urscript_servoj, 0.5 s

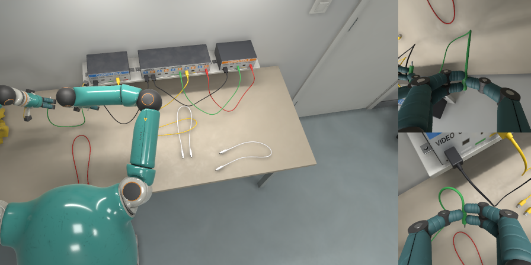R joints 135 53 -85 106 -97 93 20, 554 -85 176, 42 -19 -89, -48 -88 -4, 2, tips 0 -11 130, 12 7 131, -12 9 132. L joints 142 70 -99 107 -74 54 134, 566 81 188, 33 -36 -87, 39 89 -22, 1, tips 0 10 131, 12 -7 131, -12 -9 132. Torso joints 356. Base. Camera -220 -287 1347, 42 -18 -89, -22 -97 10
servoj([2.3566, 0.9201, -1.4816, 1.8445, -1.6855, 1.6210, 0.3525]) # right
rq_move(251) # right
set_thumb([0.000, -0.011, 0.130]) # right
set_index([0.012, 0.007, 0.131]) # right
set_middle([-0.012, 0.009, 0.132]) # right
servoj([2.4771, 1.2299, -1.7306, 1.8650, -1.2942, 0.9436, 2.3334]) # left
rq_move(252) # left
set_thumb([0.000, 0.010, 0.131]) # left
set_index([0.012, -0.007, 0.131]) # left
set_middle([-0.012, -0.009, 0.132]) # left
set_torso([0.356])
set_base([0.000, 0.000, 0.0000])

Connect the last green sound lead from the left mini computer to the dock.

servoj([2.3512, 0.9795, -1.4599, 1.8736, -1.6858, 1.6878, 0.9676]) # right
rq_move(255) # right
set_thumb([0.000, 0.011, 0.112]) # right
set_index([0.012, -0.011, 0.118]) # right
set_middle([-0.012, -0.012, 0.118]) # right
servoj([2.5487, 1.1102, -1.7197, 1.7869, -1.1604, 1.0668, 2.6686]) # left
rq_move(255) # left
set_thumb([0.000, -0.015, 0.108]) # left
set_index([0.012, 0.014, 0.116]) # left
set_middle([-0.012, 0.015, 0.115]) # left
set_base([0.000, 0.000, 0.0004])
